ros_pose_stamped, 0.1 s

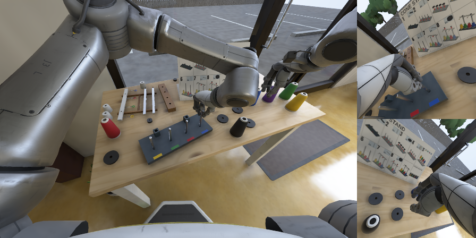R 520 -363 201, 0 0 -100, 98 -17 0, 16, tips 16 34 135, 26 67 136, 7 67 135, -11 43 72. L 496 -115 107, 5 3 -100, -87 -49 -6, 0, tips 17 -43 134, 26 -57 135, 6 -60 135, -11 -47 60. Base. Camera 133 -4 477, 67 -1 -74, -2 -100 0
right_pose: {position: {x: 0.5203, y: -0.3626, z: 0.2015}, orientation: {x: -0.766, y: -0.642, z: 0.001, w: 0.001}}
right_gripper: {position: 0.0161}
right_thumb: {thumb_x: 0.0159, thumb_y: 0.0345, thumb_z: 0.1346}
right_index: {index_x: 0.0259, index_y: 0.0669, index_z: 0.1356}
right_middle: {middle_x: 0.0068, middle_y: 0.0666, middle_z: 0.1353}
right_ring: {ring_x: -0.0108, ring_y: 0.0434, ring_z: 0.0717}
left_pose: {position: {x: 0.4956, y: -0.1153, z: 0.1071}, orientation: {x: -0.863, y: 0.504, z: -0.017, w: 0.024}}
left_gripper: {position: 0.0000}
left_thumb: {thumb_x: 0.0173, thumb_y: -0.0427, thumb_z: 0.1338}
left_index: {index_x: 0.0255, index_y: -0.0568, index_z: 0.1349}
left_middle: {middle_x: 0.0063, middle_y: -0.0598, middle_z: 0.1354}
left_ring: {ring_x: -0.0107, ring_y: -0.0468, ring_z: 0.0604}
base: {forward: 0.0000, left: 0.0000, turn_left: 0.000}

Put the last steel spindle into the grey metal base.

right_pose: {position: {x: 0.5202, y: -0.3625, z: 0.2016}, orientation: {x: -0.766, y: -0.642, z: 0.001, w: 0.001}}
right_gripper: {position: 0.0158}
right_thumb: {thumb_x: 0.0157, thumb_y: 0.0342, thumb_z: 0.1347}
right_middle: {middle_x: 0.0069, middle_y: 0.0666, middle_z: 0.1348}
right_ring: {ring_x: -0.0108, ring_y: 0.0429, ring_z: 0.0713}
left_pose: {position: {x: 0.4956, y: -0.1154, z: 0.1032}, orientation: {x: -0.863, y: 0.504, z: -0.016, w: 0.025}}
left_thumb: {thumb_x: 0.0142, thumb_y: -0.0509, thumb_z: 0.1309}
left_index: {index_x: 0.0248, index_y: -0.0549, index_z: 0.1340}
left_middle: {middle_x: 0.0063, middle_y: -0.0527, middle_z: 0.1313}
left_ring: {ring_x: -0.0107, ring_y: -0.0462, ring_z: 0.0605}
